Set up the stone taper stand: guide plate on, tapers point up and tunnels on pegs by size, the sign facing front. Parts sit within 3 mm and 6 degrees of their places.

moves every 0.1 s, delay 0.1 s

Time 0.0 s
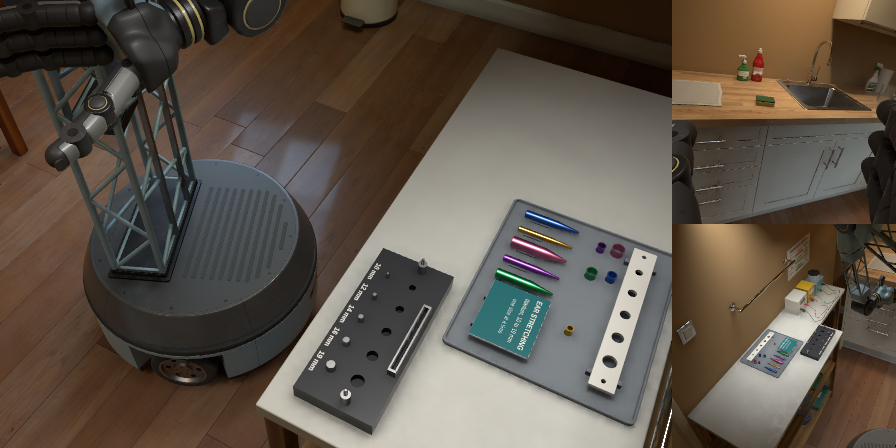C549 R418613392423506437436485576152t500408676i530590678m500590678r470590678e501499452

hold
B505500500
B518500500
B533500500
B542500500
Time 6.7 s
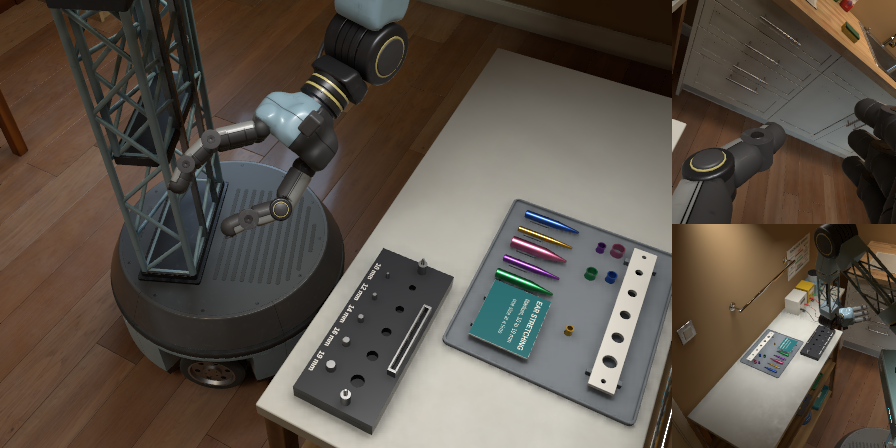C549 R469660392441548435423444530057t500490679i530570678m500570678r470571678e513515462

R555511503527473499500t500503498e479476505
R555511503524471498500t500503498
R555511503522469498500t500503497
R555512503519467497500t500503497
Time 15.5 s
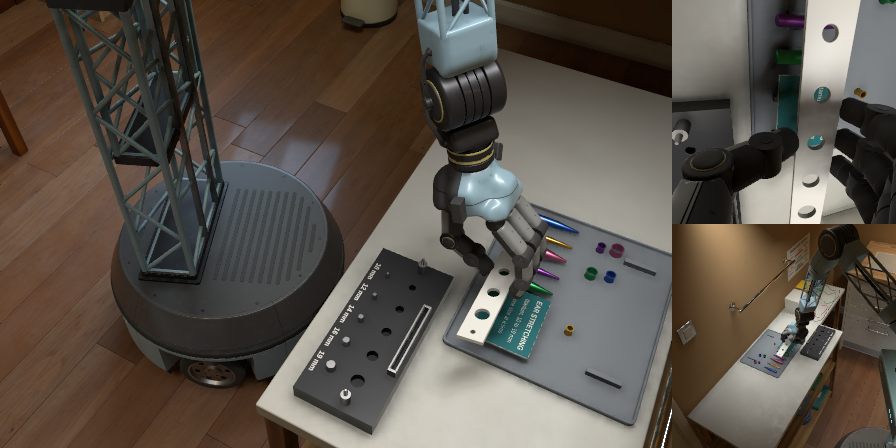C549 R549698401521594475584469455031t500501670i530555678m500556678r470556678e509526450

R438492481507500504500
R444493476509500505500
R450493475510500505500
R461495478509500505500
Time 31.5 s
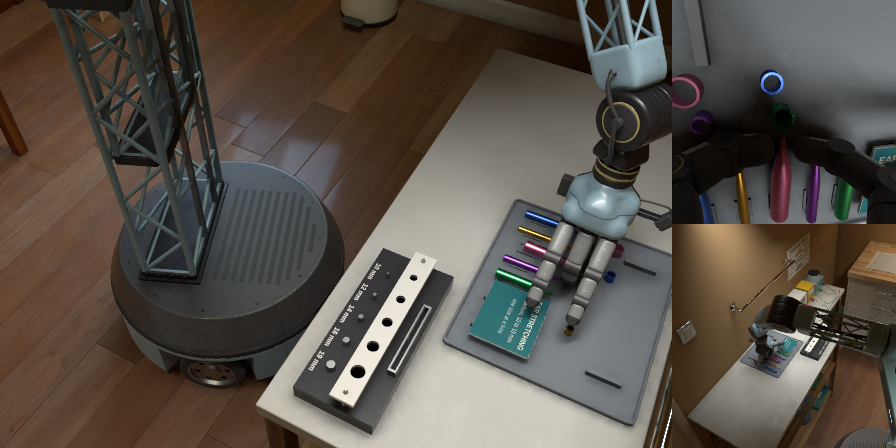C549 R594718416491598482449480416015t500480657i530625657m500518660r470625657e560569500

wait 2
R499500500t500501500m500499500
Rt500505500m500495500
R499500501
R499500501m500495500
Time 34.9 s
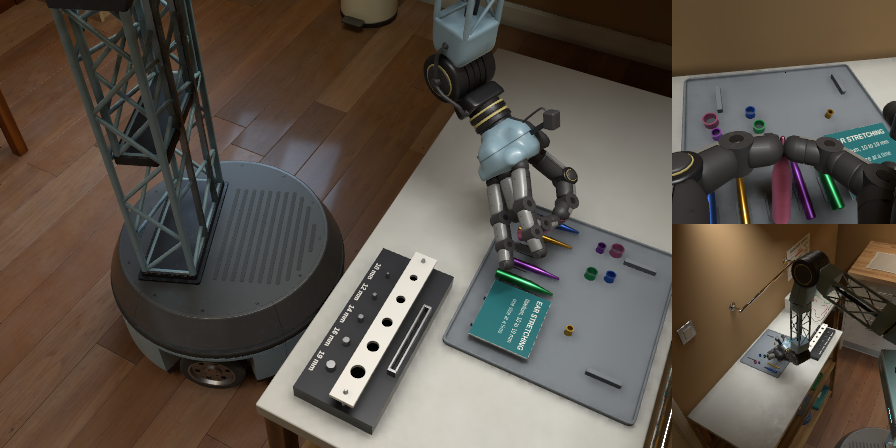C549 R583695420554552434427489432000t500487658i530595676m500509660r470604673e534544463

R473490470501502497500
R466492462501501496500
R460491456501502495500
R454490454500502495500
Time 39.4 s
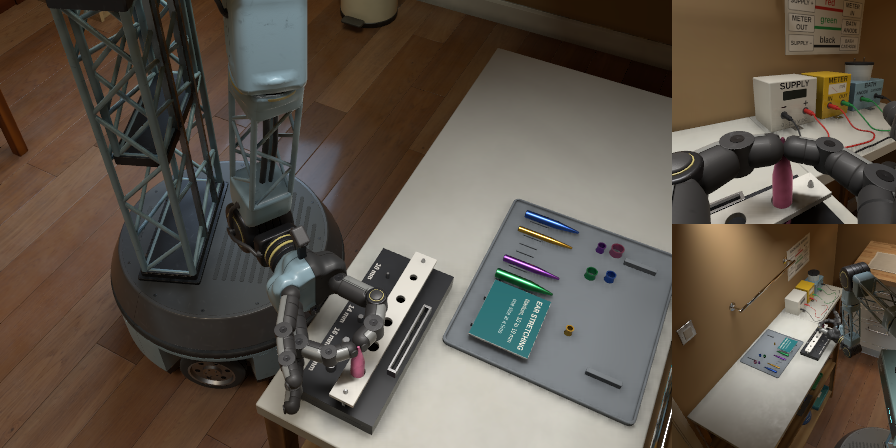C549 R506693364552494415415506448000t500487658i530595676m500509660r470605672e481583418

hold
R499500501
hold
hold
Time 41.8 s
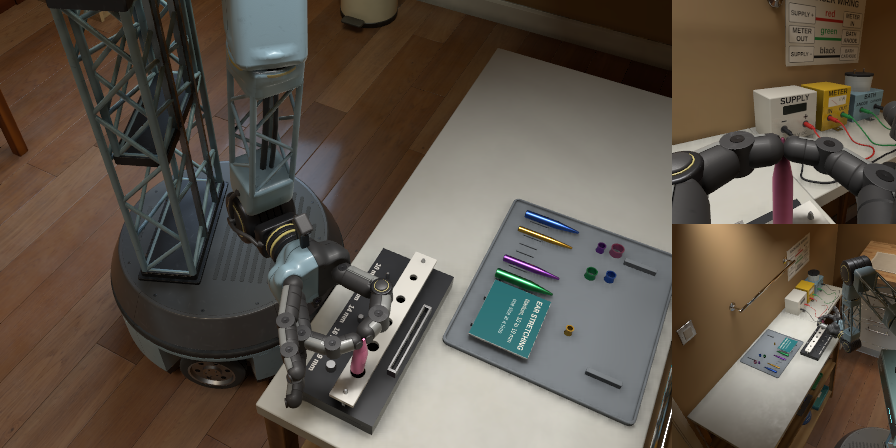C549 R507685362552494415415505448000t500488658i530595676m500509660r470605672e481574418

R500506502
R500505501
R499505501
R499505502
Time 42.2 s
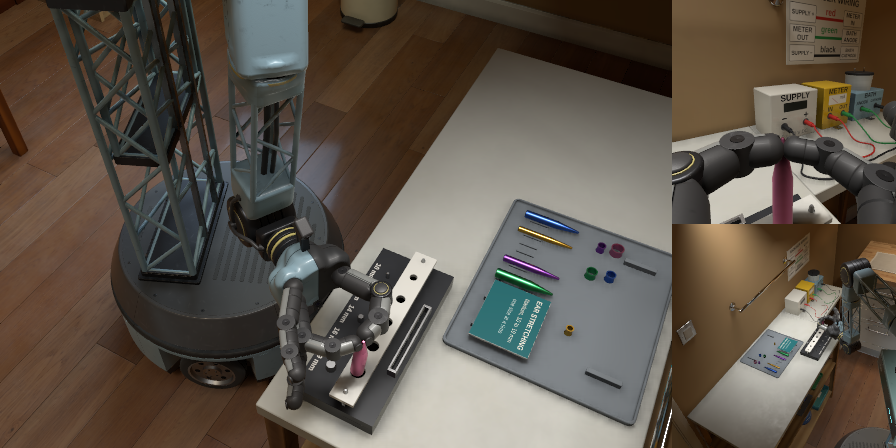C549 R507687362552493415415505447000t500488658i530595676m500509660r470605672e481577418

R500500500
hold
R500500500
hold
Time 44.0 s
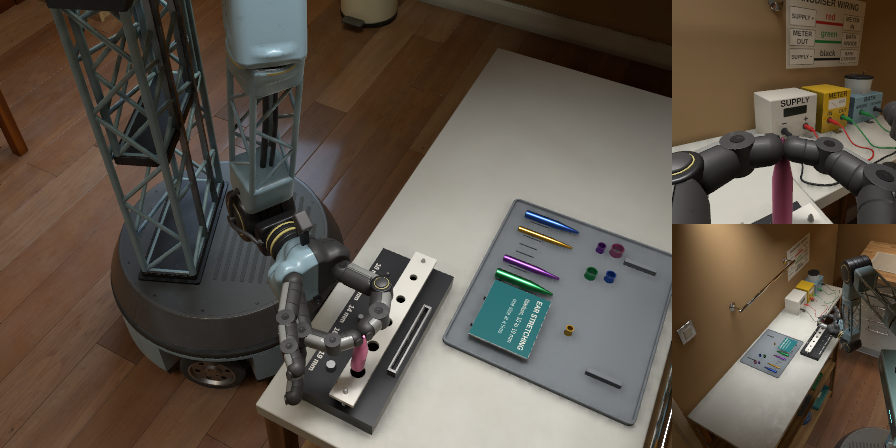C549 R507684362552493415415504447000t500488658i530595676m500509660r470605672e481574418

R501506500
R500505500500500501500
R500505501
R500505501
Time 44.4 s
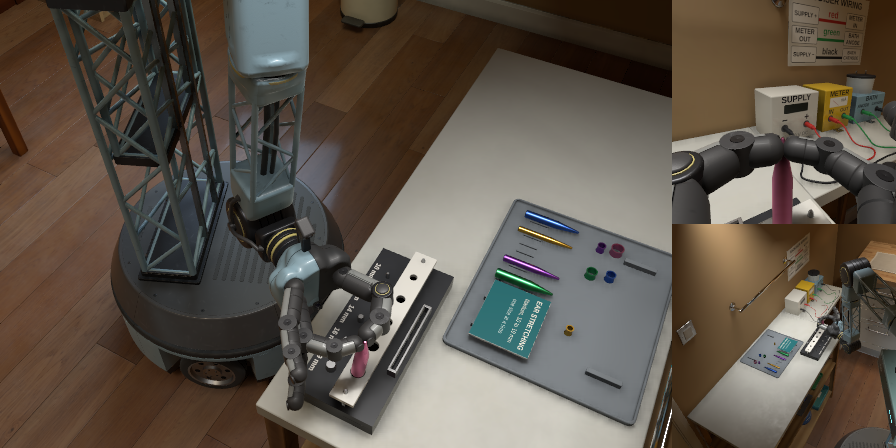C549 R507687362553493415415503447000t500488658i530595676m500509660r470605672e481576418

R499505502t500507496m500485490
R499504502
R498504503
R498505503
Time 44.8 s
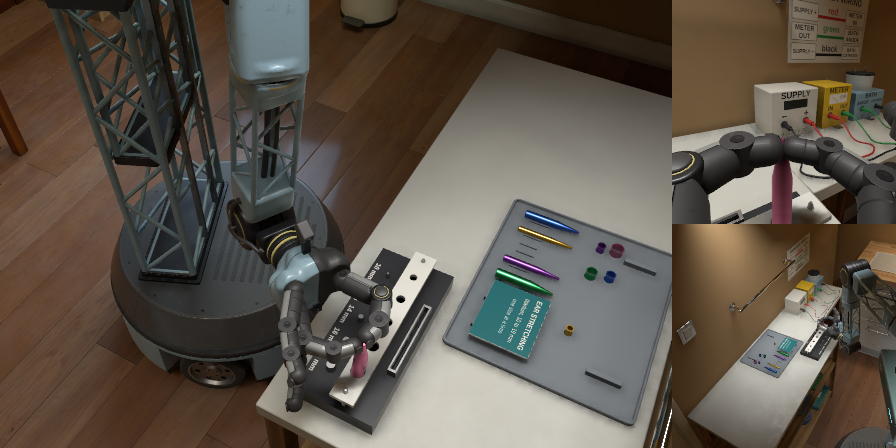C549 R507689362553493415415502447000t500488658i530595676m500509660r470605672e481578418

R498505504
R498504504
R498504503
R498505503
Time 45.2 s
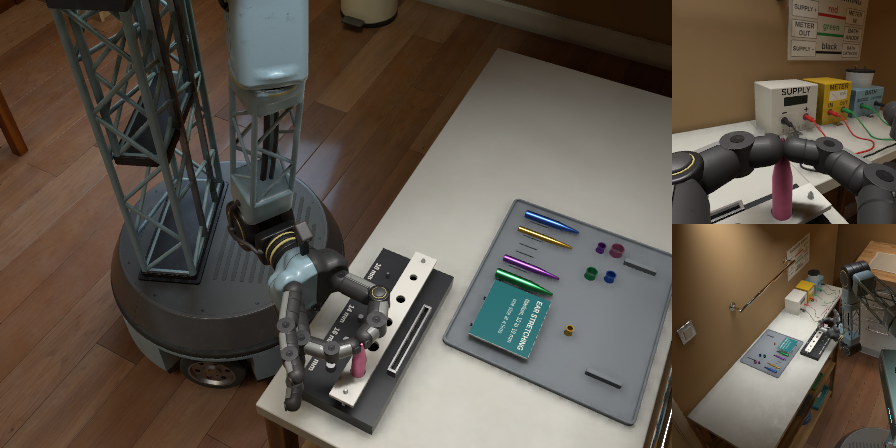C549 R506691363553493415415502447000t500488658i530595676m500509660r470605672e481581418

R498505502
R499505502
R499505501
R500506501
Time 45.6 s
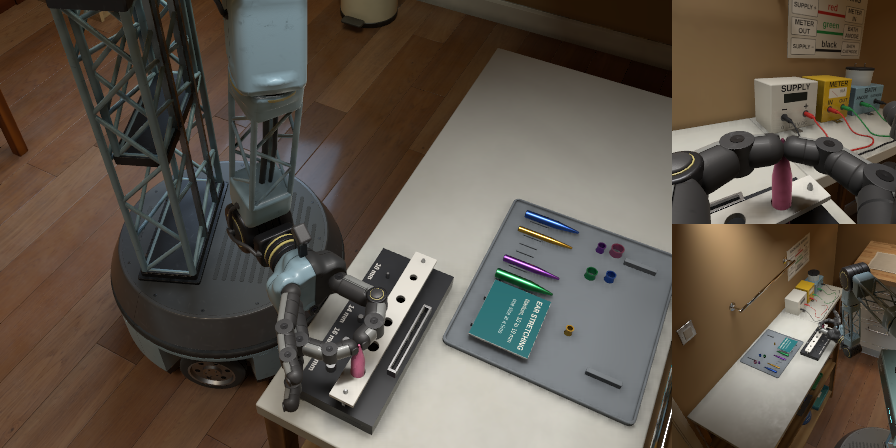C549 R506693364553493415415502447000t500488658i530595676m500509660r470606672e481583418

R500506500
R500506500
R500505500
R500505500
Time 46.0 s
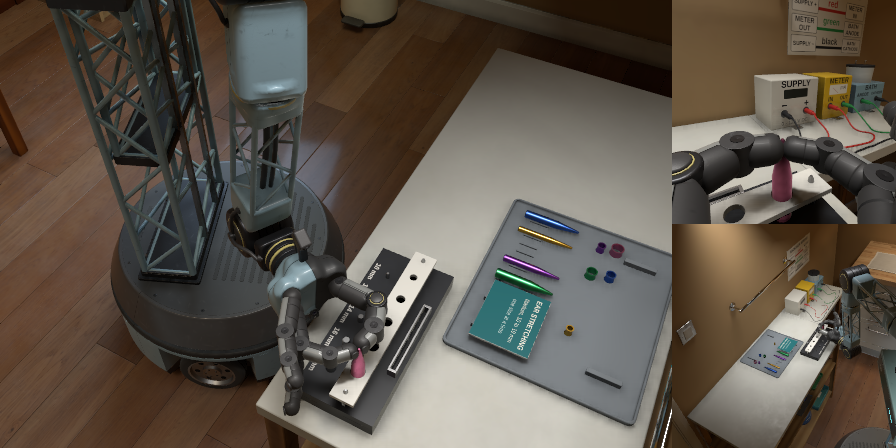C549 R506695364553493415415502447000t500488658i530595676m500509660r470606672e481585418

R500504500
R500500500
hold
R500500501
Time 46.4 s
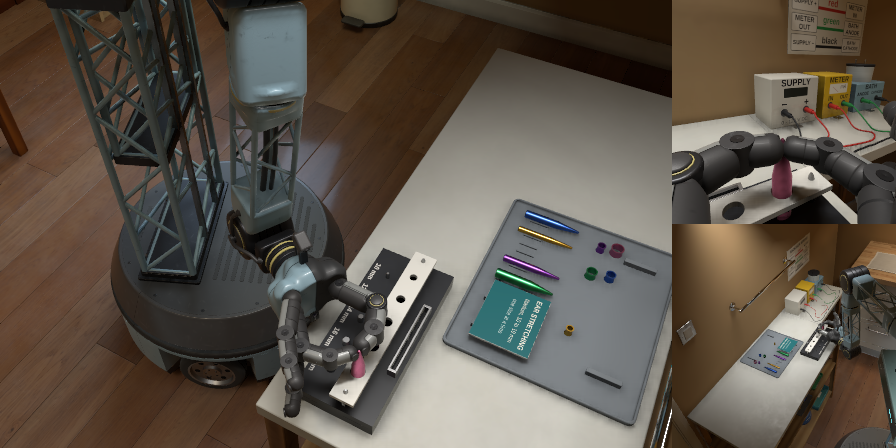C549 R506696364553493415415502447000t500488658i530595676m500509660r470606672e481586418

hold
hold
R500500500
Rt500505497m500489493r500502499
Rt500502499m500496498r500501500
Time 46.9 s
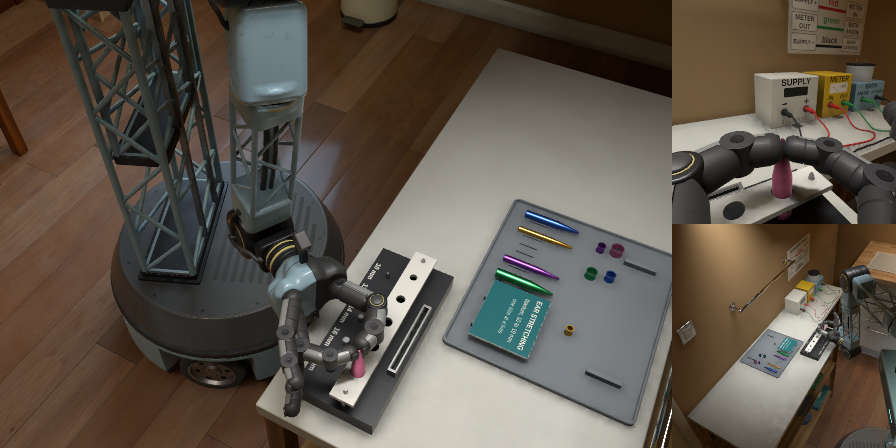C549 R506696364553493415415502447000t500488658i530595676m500509660r470606672e481586418

R500499500t500499500m500501500
R500498500
R500496500t500499500m500501500
R500492501t500498500m500502500
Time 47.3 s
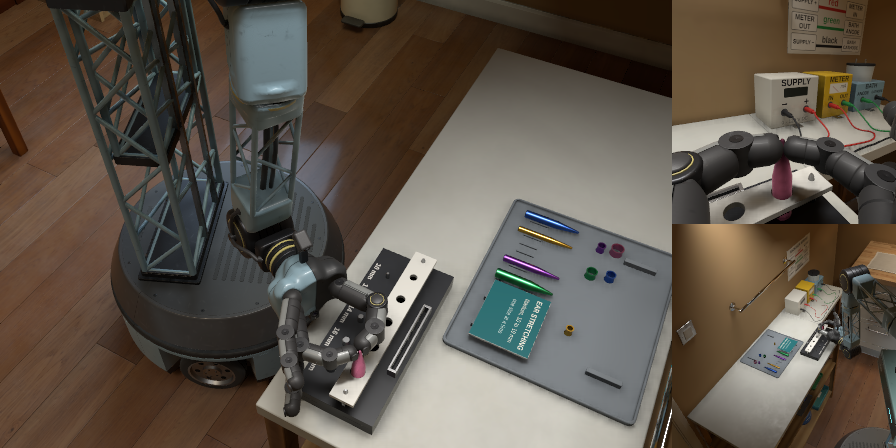C549 R506695364553493415415502447000t500487658i530595676m500510660r470605672e481586418

R500488501t500496500i500504498m500504500r500503498
R502485503501500501500t500493500i500512494m500507500r500508494
R506484506502499502500t500495500i500517491r500507495
R512489512505498505500i500516490r500513490
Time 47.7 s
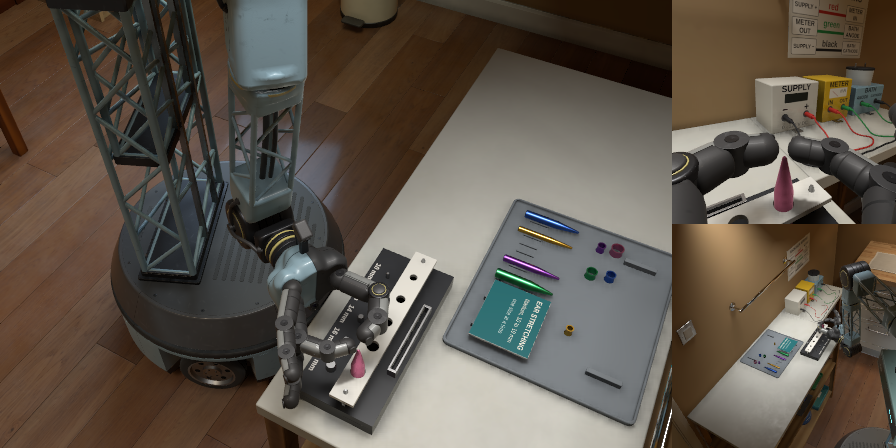C549 R506691365553494415415502447009t500482658i530602673m500515660r470607671e481581418

R518494519507497507500i500516489r500512491
R525497527510496510500i500513490
R530498533513495512500i500510492
R536498539516493514500r500505496
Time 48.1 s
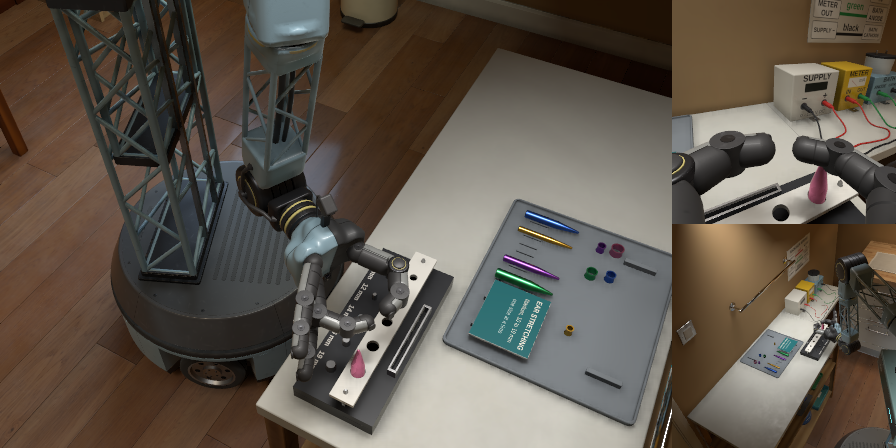C549 R515689374556510418418499443013t500480658i530621660m500517660r470616665e487569421

R540498544518491516500r500505496e533445530
R543498546519490516500r500505496e533442535
R544498547519489516500r500505496
R544499546519488515500r500505495
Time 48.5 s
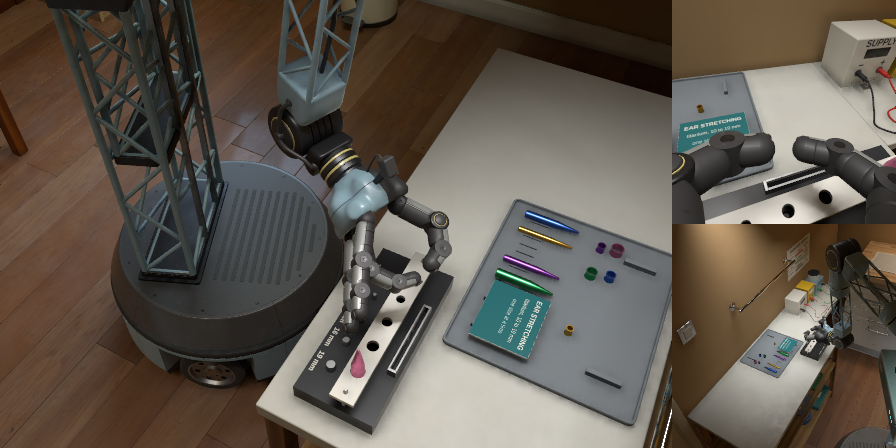C549 R532689392560541432426498433014t500480658i530624657m500517660r470620661e500548432

R544499546520486515500
R545499545520485514500r500504496
R545498545520485513500
R545499545520484511500
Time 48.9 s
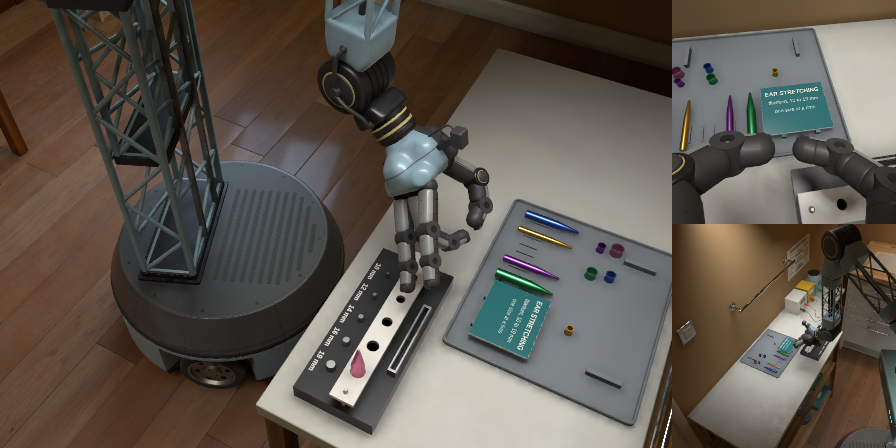C549 R550690412560568458439504420014t500480658i530624657m500517660r470621661e506529446

R544499543520484510500
R539500538518485509500
R535500533516487507500r500505496
R530501528514488504500
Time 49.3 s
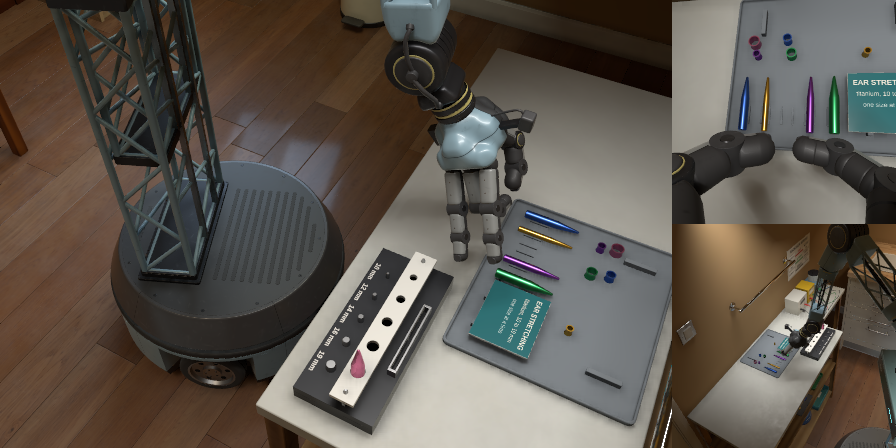C549 R567690430554583489455518412014t500480658i530624657m500517660r470621660e501521447

R526503523512490503500r500503497
R518510514508493501500
R512518509505496500500
R506521505503498500500
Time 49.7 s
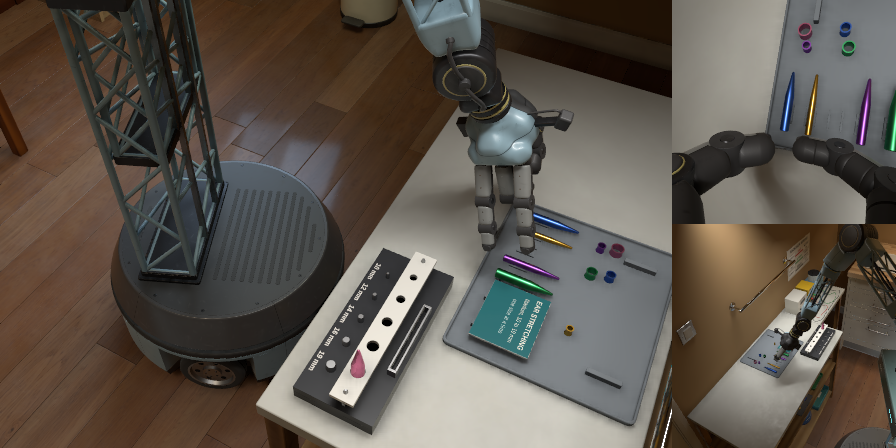C549 R576693439551586507465528411014t500480658i530624657m500517660r470625657e488530435

R503516501
R501509499
hold
hold
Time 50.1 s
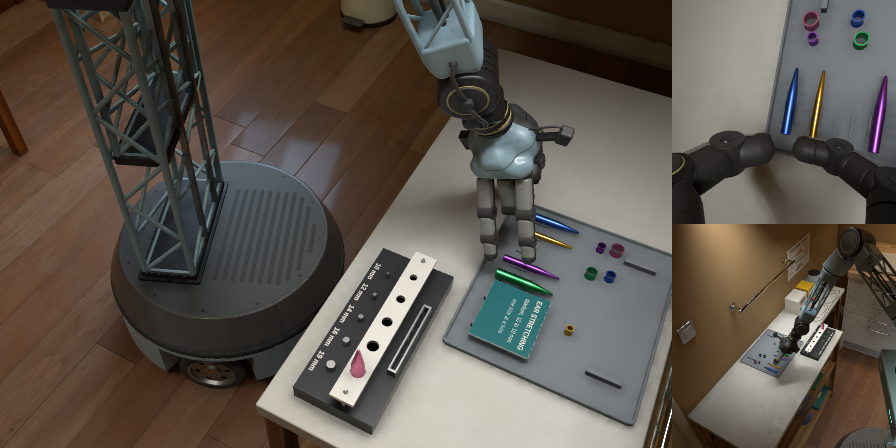C549 R577699440550586510466530411014t500480658i530624657m500517660r470625657e487538430

hold
R499506501
R498512501501499500500
R499516500
R500516498
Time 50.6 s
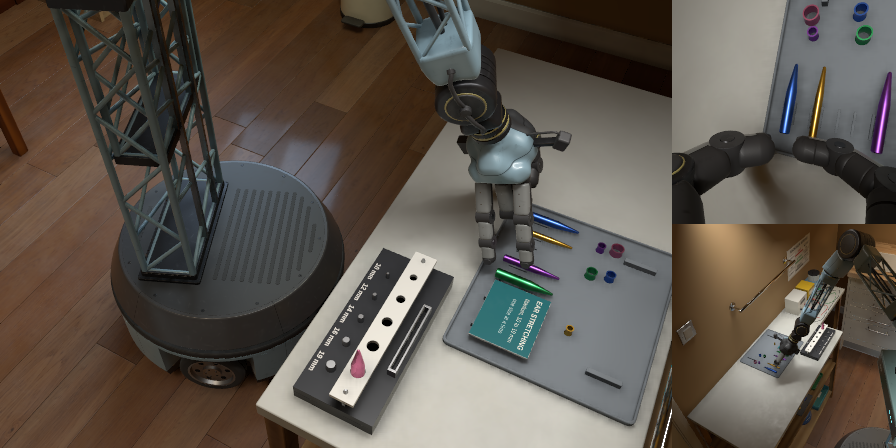C549 R576703440550586511466531411014t500480658i530624657m500517660r470625657e487540429

R505511497
R510505495
R513500491
R514500492
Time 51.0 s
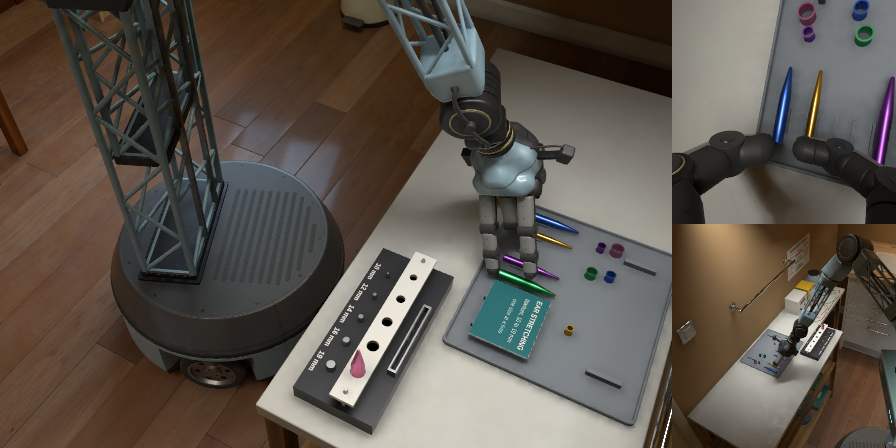C549 R579706438550586511467531411014t500480658i530624657m500517660r470625657e487546427

R514499493
R511498495
R505494497
R500491499499500500500
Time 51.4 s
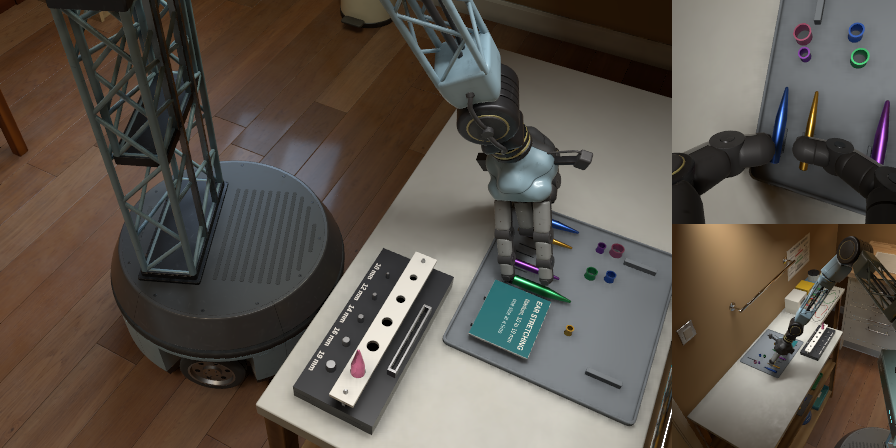C549 R584706436550586511467531411014t500480658i530624657m500517660r470625657e487549426

R498492497497500502500
R500495493495501504500
R501500488494502507500
R502503483492503508500
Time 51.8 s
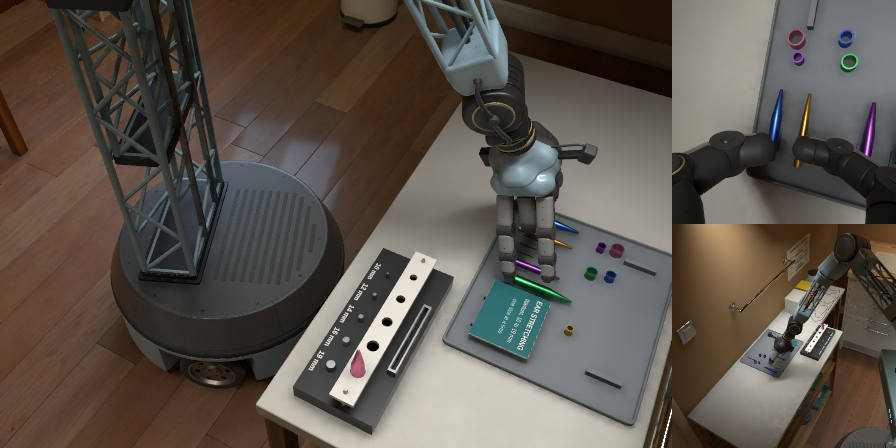C549 R584703433547588506465525410014t500480658i530624657m500517660r470625657e491544430

R501506480490504510500
R503506478489504511500
R503506476489504512500
R504507467490504515500e540505530
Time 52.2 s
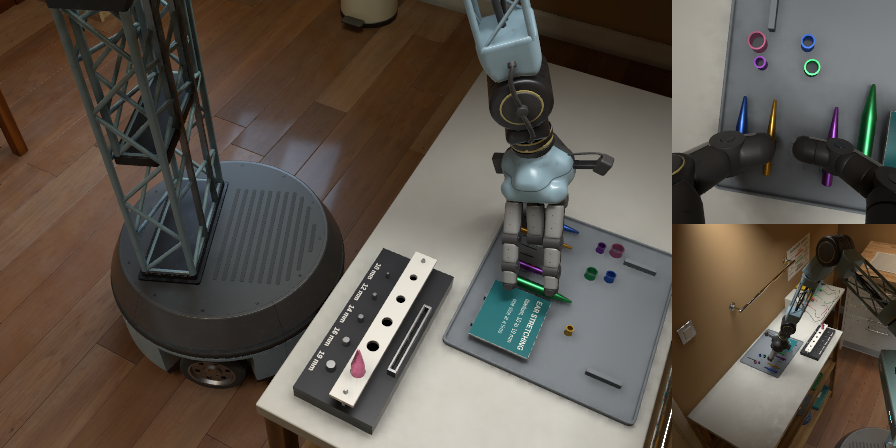C549 R584706425535593493458509410014t500480658i530624657m500517660r470625657e510537444

R505509459492505520500
R505511457495505521500
R505510462499504519500
R503508470501503516500
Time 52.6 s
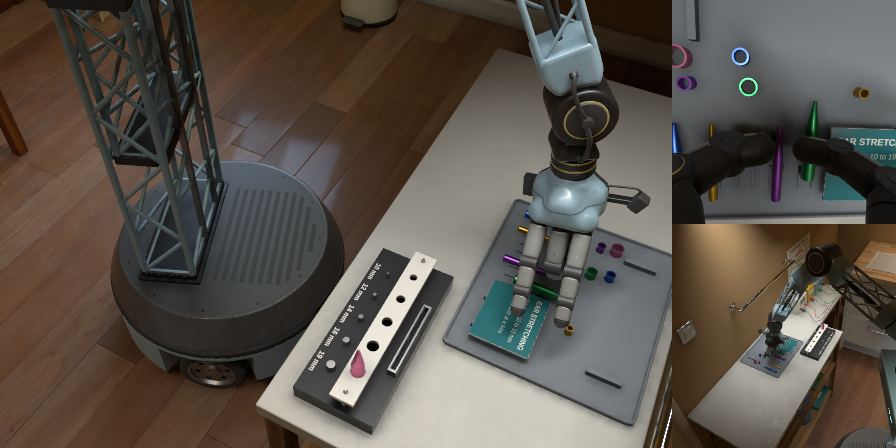C549 R586709409509598483453490412014t500480658i530624657m500517660r470625657e521544449

R503507477502502512500
R502508485501501507500
R500509491500501504500
hold
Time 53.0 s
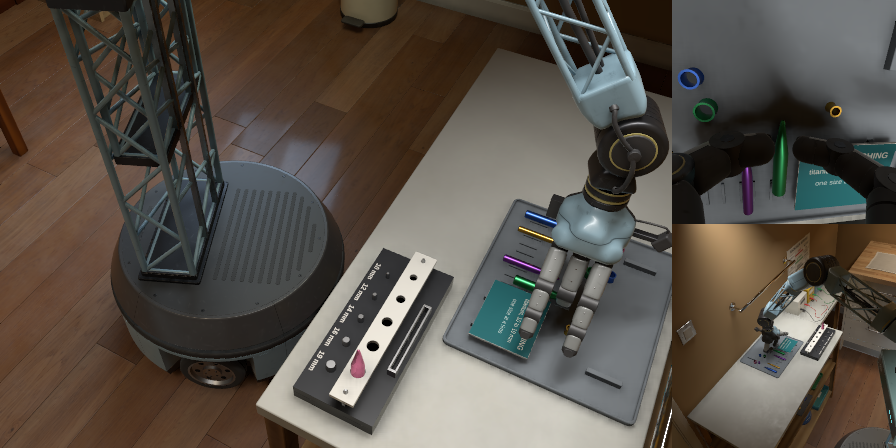C549 R586713400494599486452485413014t500480658i530624657m500517660r470625657e522557445

hold
R500500500
hold
hold
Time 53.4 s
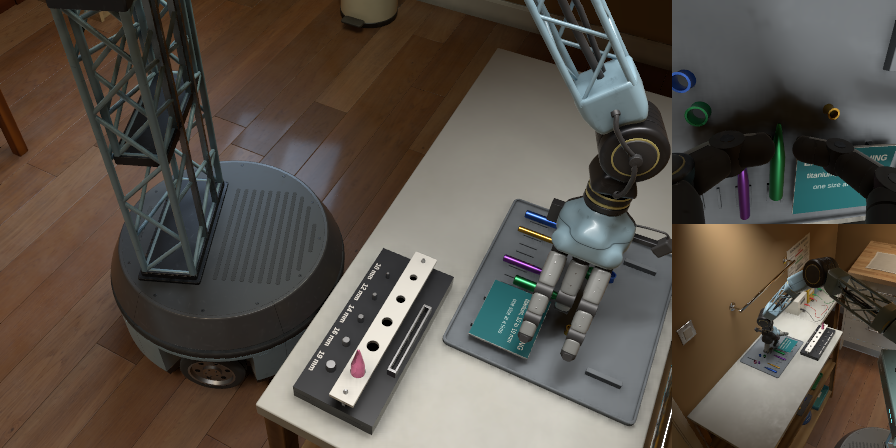C549 R586714400493599485452484414014t500480658i530624657m500517660r470625657e523559446

R500502501
R501504501
R501506500
R501506500
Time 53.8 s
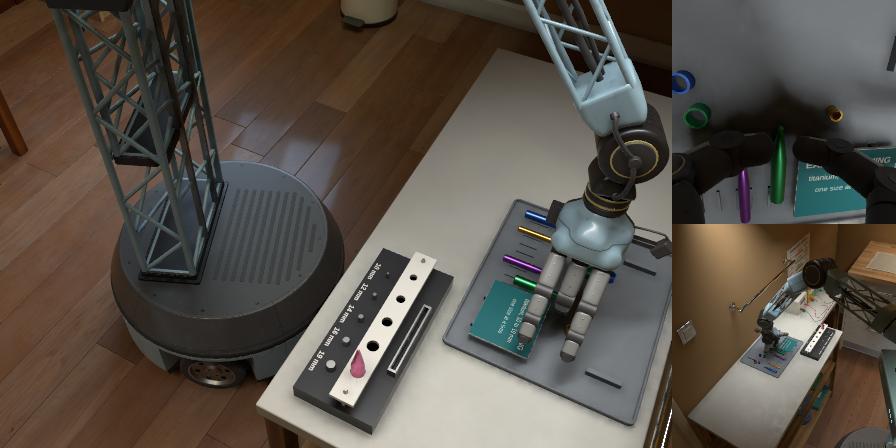C549 R586715400493599485452484414014t500480658i530624657m500517660r470625657e523560446

R500505500
R500505500
R500506500e498506497
R500506501
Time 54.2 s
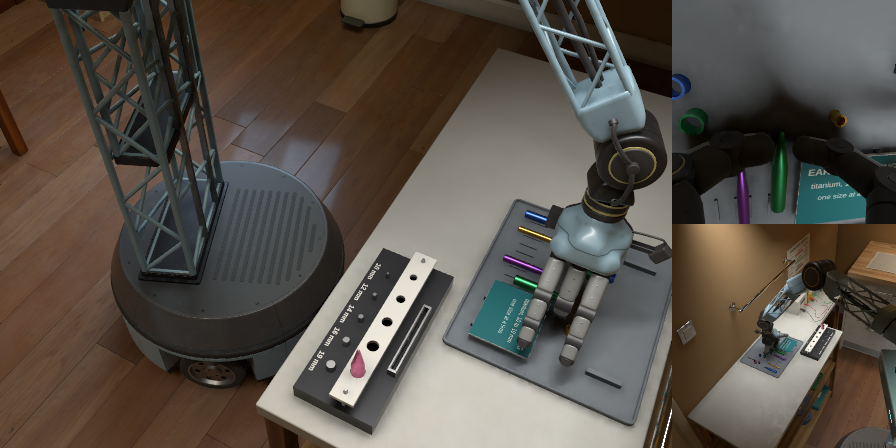C549 R587717400493599485452484414014t500480658i530624657m500517660r470625657e524562446

R500506501
R500505500
R500499500
hold
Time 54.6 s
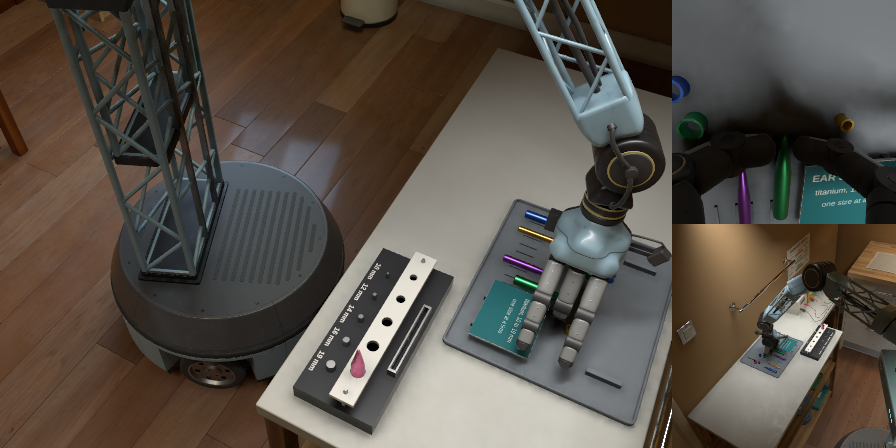C549 R587719400493599485452484413013t500481657i530624657m500517660r470625657e524564445

Rt500499501
hold
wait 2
R499500500t500502500m500497500
Rt500505500m500495500
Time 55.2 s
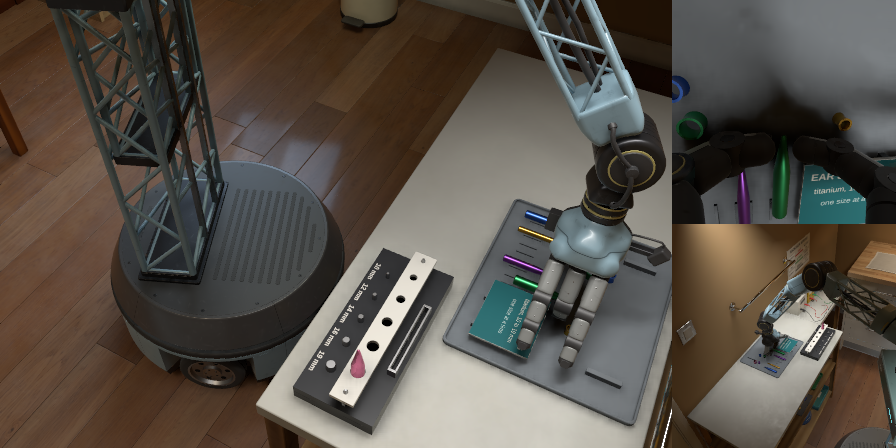C549 R587719400493599485452484414013t500481658i530624657m500517660r470625657e524563445

R498500501m500495500
Rt500504500m500494500
R499498501498500498500t500504500m500494500
R499496501497500495500t500501500m500498499
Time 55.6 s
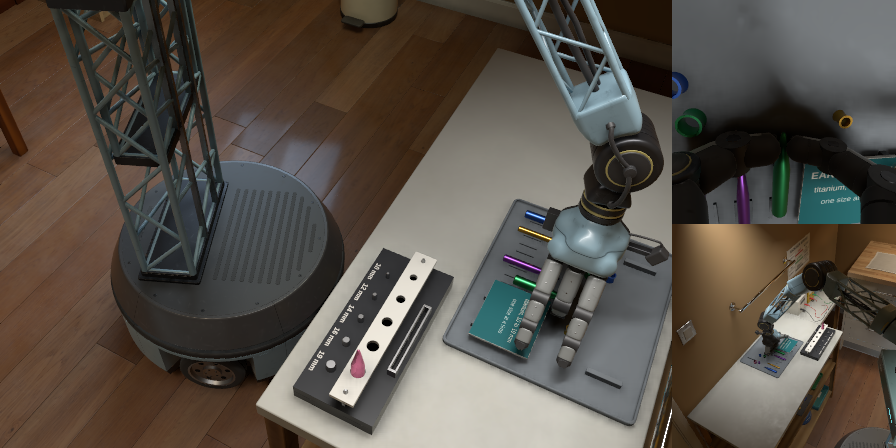C549 R586719400493599485452484414003t500485658i530624657m500512661r470625657e524563445

R499492501495500491500t500501498i500499501m500497497r500498502
R497490501493500488500t500501498i500495504m500496496r500494505
R496489502494499484500t500503498i500493506m500494497r500493506e501469512
R495488503495498482500t500504498i500492506r500492506e503471514
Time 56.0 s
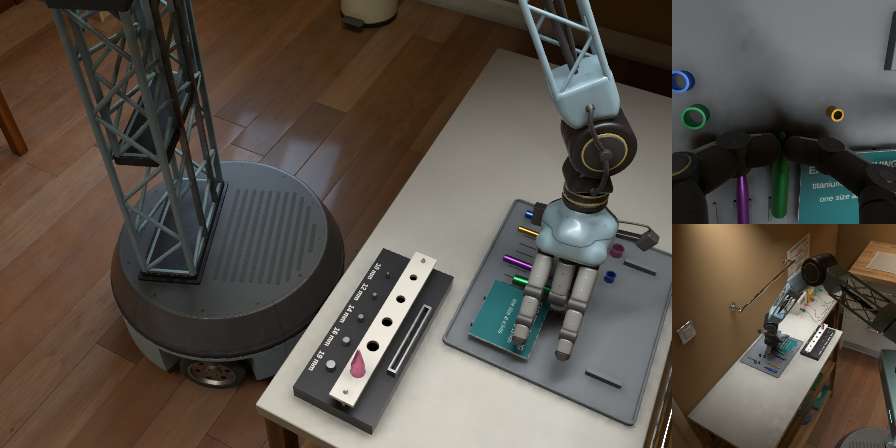C549 R586716400507597477450484415001t500485657i530622660m500510659r470622660e525554449

R494489503497497481500t500505498i500492506m500494497r500492506
R495490505498496482500i500492506m500493497r500492506
R494491505498495482500t500506497i500492505m500492496r500492505e514489521
R493489504498494480500i500492505m500491496r500492505e500493504
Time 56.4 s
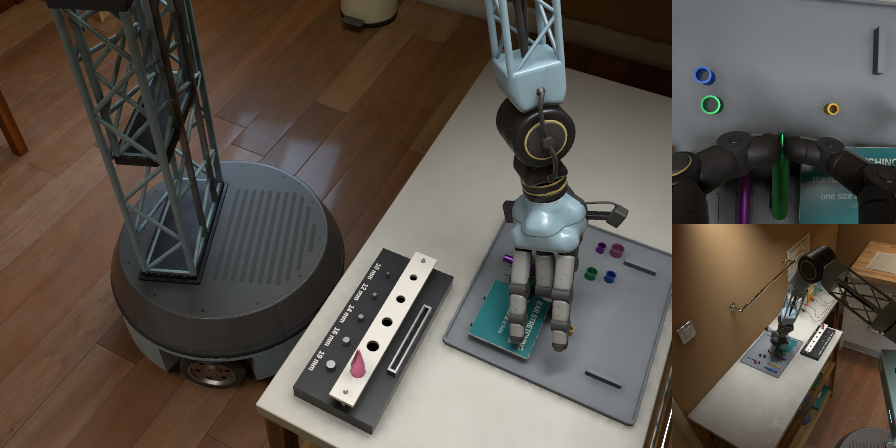C549 R584711402533591475452494413001t500486658i530612667m500510660r470612667e528544456

R490489503498492477500t500507496i500492505m500490494r500492505e481500480
R489489503497491476500i500492505m500489494r500492505e471505468
R489490504497490475500i500492505r500492505e468515463
R489491505497490475500
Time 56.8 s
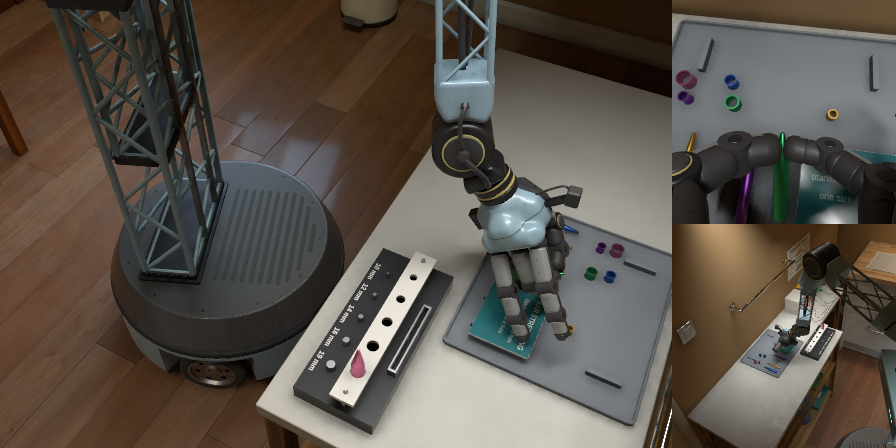C549 R581706403562575477462504408000t500486658i530603673m500510660r470603673e524543452

R489493505497491477500i500496502r500495502
R491493504498493482500
R495494502
R500493501i500499500r500498501
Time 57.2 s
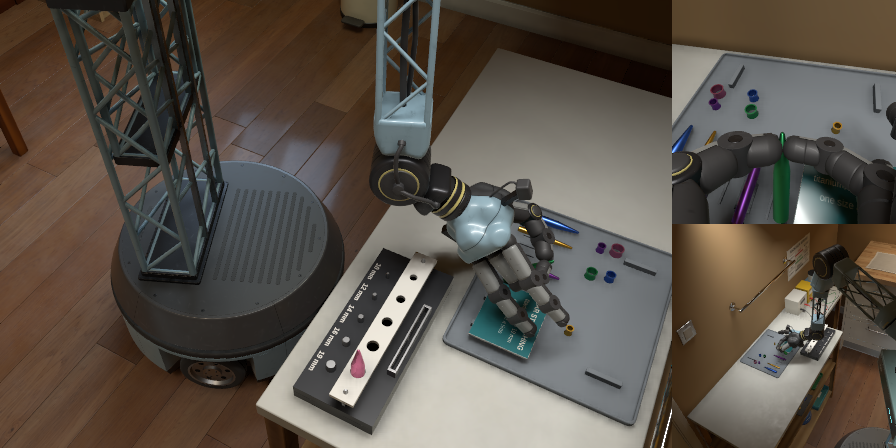C549 R577702406583554483474509404000t500486658i530597676m500509660r470596676e513551440

R501494500
R500496500i500498500
hold
R501499500
